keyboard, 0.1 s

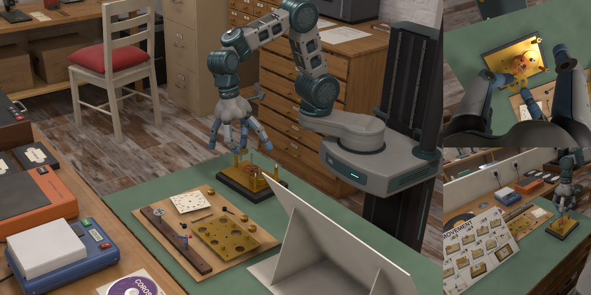R 47 774 1463, 18 98 -11, -46 -1 -89, 24, tips 0 -21 157, 97 0 156, 0 22 158, -98 0 155. Base. Camera 1725, 0 47 88, 100 1 0

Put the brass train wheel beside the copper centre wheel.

> d1 f10 x15
